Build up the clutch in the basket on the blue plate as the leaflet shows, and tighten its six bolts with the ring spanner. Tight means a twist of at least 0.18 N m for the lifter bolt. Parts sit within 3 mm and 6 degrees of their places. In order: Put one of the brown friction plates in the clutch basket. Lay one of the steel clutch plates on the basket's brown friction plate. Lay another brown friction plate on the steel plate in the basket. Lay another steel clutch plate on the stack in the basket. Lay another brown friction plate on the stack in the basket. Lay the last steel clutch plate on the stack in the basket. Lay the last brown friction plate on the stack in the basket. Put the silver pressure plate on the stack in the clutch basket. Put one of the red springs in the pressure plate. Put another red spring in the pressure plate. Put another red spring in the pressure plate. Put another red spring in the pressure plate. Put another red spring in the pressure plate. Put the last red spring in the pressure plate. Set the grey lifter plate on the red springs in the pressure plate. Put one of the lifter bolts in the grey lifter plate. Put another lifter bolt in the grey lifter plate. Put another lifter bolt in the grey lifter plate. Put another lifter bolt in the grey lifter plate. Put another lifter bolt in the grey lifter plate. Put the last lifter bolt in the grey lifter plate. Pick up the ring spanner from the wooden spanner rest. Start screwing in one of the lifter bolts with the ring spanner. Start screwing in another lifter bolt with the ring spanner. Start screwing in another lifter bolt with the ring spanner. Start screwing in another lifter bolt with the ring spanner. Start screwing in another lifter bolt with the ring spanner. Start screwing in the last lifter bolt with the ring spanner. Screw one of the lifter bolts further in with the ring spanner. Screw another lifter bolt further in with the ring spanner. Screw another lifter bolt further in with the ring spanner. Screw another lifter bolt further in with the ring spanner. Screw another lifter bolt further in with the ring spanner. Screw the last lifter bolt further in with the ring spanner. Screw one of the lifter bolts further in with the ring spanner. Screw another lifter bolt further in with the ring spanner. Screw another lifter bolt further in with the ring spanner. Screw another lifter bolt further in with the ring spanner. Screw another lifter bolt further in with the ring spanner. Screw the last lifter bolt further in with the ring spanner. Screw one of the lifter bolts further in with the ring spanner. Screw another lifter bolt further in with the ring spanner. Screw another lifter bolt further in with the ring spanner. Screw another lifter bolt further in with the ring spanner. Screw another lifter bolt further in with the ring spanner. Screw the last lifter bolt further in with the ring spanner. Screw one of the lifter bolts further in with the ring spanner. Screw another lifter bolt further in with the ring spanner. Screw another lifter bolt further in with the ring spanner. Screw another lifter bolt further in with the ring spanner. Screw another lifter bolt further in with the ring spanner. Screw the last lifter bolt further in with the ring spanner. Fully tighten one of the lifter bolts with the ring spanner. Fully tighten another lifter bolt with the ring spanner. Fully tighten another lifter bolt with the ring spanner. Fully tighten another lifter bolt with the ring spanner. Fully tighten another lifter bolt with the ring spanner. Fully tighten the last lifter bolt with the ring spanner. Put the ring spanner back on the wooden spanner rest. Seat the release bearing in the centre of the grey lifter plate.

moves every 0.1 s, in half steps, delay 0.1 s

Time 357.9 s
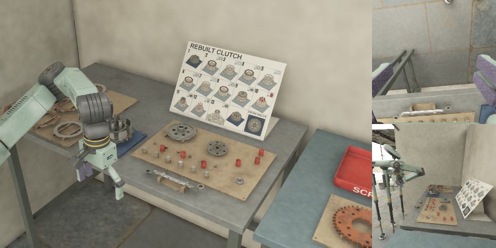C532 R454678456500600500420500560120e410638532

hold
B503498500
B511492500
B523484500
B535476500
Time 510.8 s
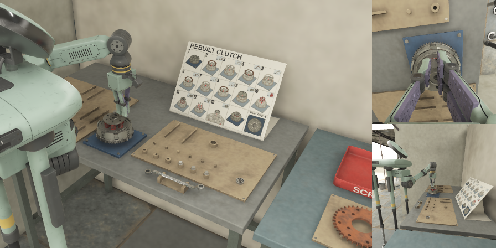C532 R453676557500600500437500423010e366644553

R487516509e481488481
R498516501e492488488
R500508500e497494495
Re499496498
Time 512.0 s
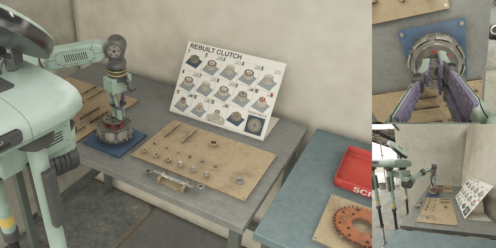C532 R450682559500600500434500425010e363643550

hold
hold
R500500500500540500500
R502500499500578500500e500516509
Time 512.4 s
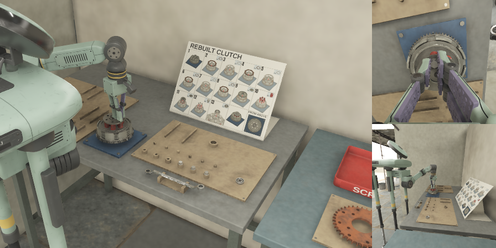C532 R450683559500600500434500425010e363643550

R502500499499596498500e499506503
R502500499501592497500e498496496
R500500500500558500500
R500500500500524500508
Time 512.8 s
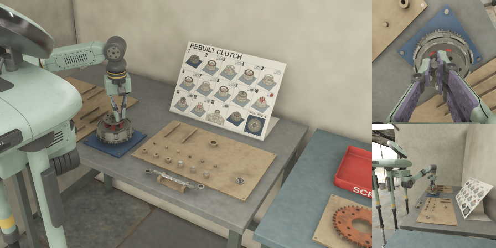C532 R450683559500600500402500480010e364645552

hold
hold
hold
R500498500
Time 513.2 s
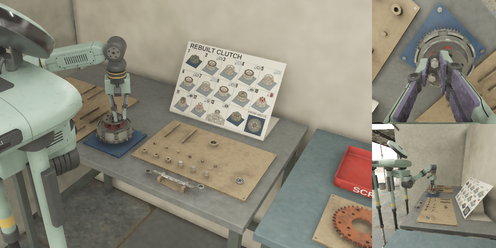C532 R451683559500600500401500485018e364646552

R500484500
R504472498500498500500
R520474487500494500500
R540486473500488500503e531462504
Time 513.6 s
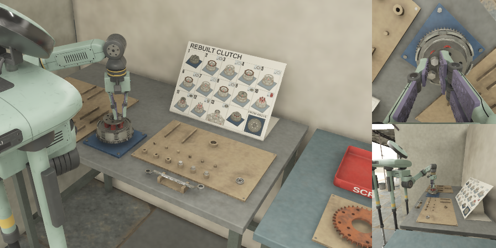C532 R451679559500600500401500484018e365643552

R566500457500478500500e549450508
R582512445500470500500e571464524
R595520435500464500500e593484540
R595526435500462500500e603502548
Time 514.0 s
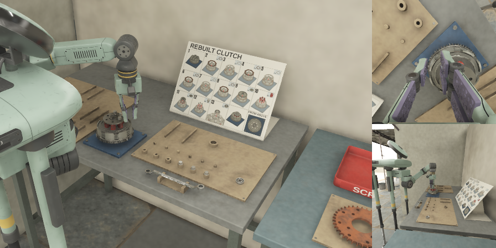C532 R463679551500600500404500470021e374636554

R596528437499462498500e610512547
R597530434499460498500e618512541
R595528435499462498500e619516531
R594528438501462497500e623522525
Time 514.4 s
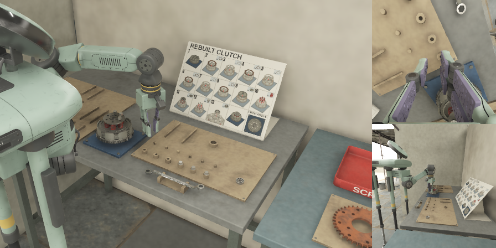C532 R485685536499600500418499443021e403637565

R592528439499464498500e620522515
R583528446499466498500e602506502
R560536460499476498500e574512500
R536544475501484497500e552538509
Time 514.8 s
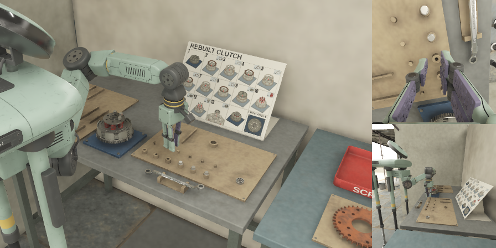C532 R501690525499600500432500426021e421640566

R517542489e529544512
R505528497
R500512500500500500500
hold
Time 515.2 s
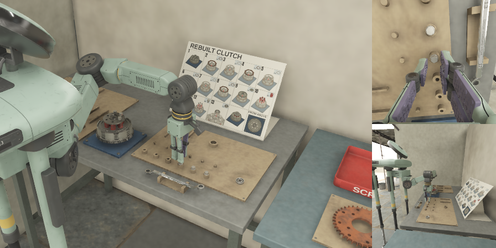C532 R506698522500600500438500422021e429646568

hold
hold
R500510500
R500520500500502500500
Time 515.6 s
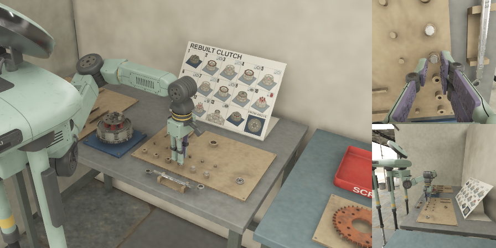C532 R506699522500600500438500422021e429646568

R501522502500504500500
R501518502500504500487
R500510500
hold
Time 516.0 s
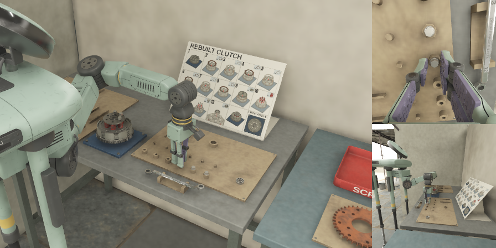C532 R506703522500600500436500423019e429648568

hold
hold
hold
R500500500500500500497
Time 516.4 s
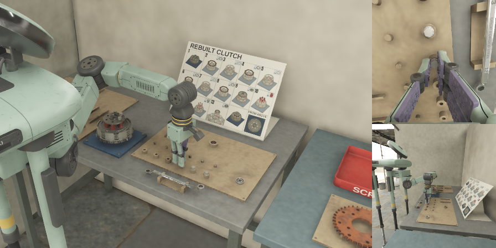C532 R506703522500600500436500423010e429648568

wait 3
R500498500
R500484500
R500466500
R496442502500502500500
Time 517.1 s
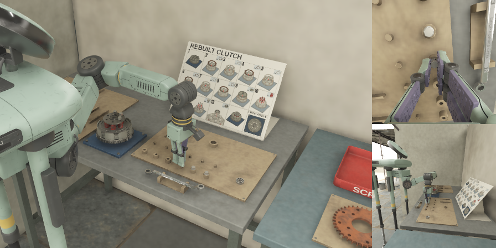C532 R506702522500600500436500423010e429647568

R490428507500506500500
R469432518500518500500
R444448531500530500500
R419464544500544500500
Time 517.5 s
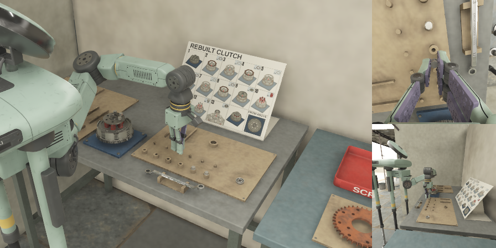C532 R503689523500600500432500427010e426643567

R405472551500552500500e395514505
R398476555501556502500e376498492
R396474556501556502500e375494481
R398476555499556503500e377494471
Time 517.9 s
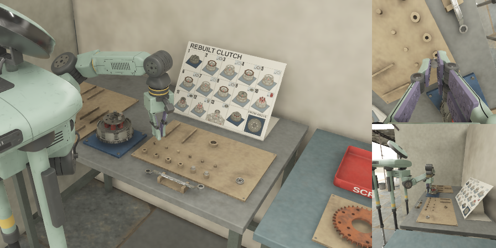C532 R485682533501600500411501454010e405645568

R397476558499556503500e376492460
R399480557501554502500e384496454
R400484554501550502500e388494445
R407492550501542502500e396492439
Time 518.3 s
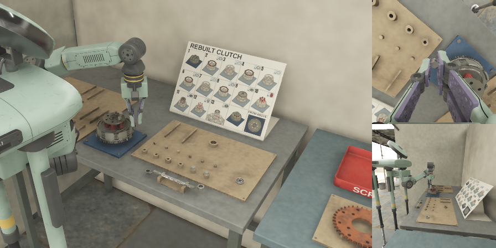C532 R462677546501600500400501496010e374645558

R419498544501532502500e414488438
R439504534501522502500e437486447
R455508526501516502500e456488458
R474514516e474496475
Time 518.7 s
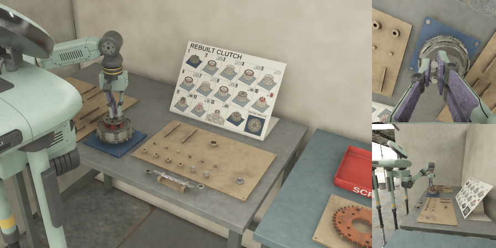C532 R448676554501600500401501515010e361643549

R489518505e489504492
R500512500500500500500e498504501
R502506499e500500500
hold
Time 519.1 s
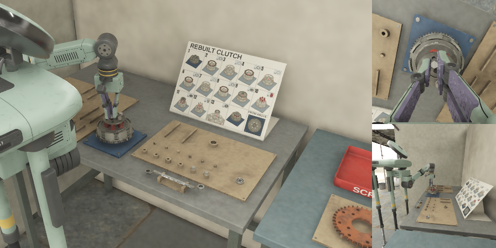C532 R444679555500600500402500519010e358643546

hold
R500504500
R500510500
R500514500
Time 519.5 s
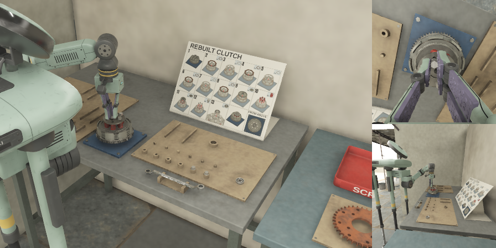C532 R444679555500600500402500519010e358643546

R500514500
R500510500
R500508500
R500506500
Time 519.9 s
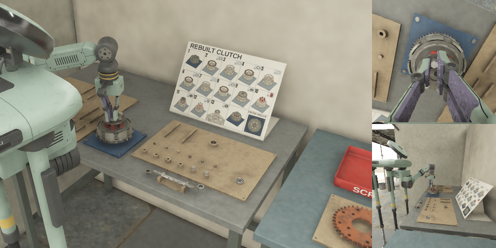C532 R444682555500600500402500519010e357644546

hold
hold
R500500500500540500500e504510507
R500500500500578500500e505512509
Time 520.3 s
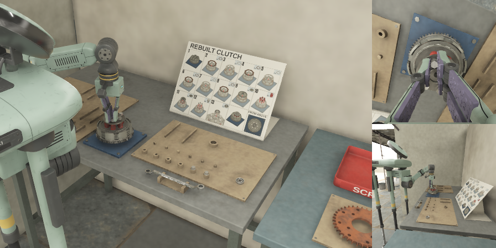C532 R444683555500600500402500519010e357645546

R500500500500596500500e501502502
R500500500500590500500e502506504
R500500500500560500500
R500500500500524500508
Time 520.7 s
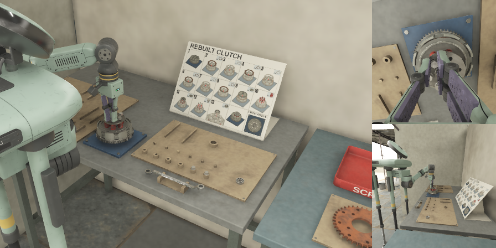C532 R444683555500600500434500575010e358647548

hold
hold
hold
R500498500
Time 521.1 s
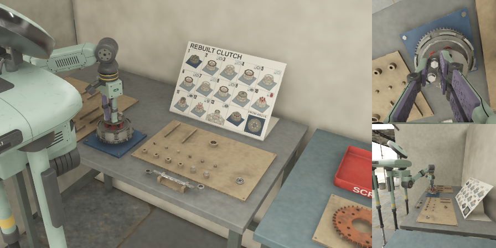C532 R444683555500600500437500578018e358648548

R500486500
R504474498
R516474492500496500500
R535482480500488500503
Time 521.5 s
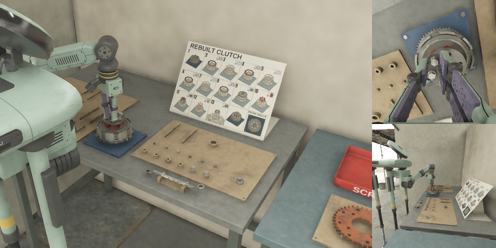C532 R445680555500600500437500578018e359646548

R561494466500478500500e547448512
R583504455500472500500e565436514
R593512450500466500500e582452528
R594518447499462498500e595492550
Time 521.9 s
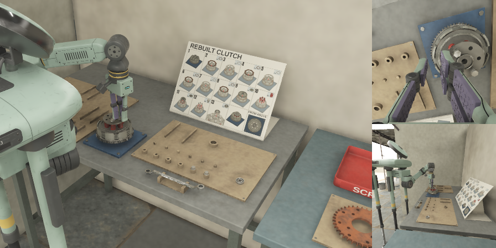C532 R456678549500600500427500568021e368637550

R594520447499462498500e604506557
R596522446499462498500e614516556
R595522449499460498500e617520548
R593522450499460498500e619524538
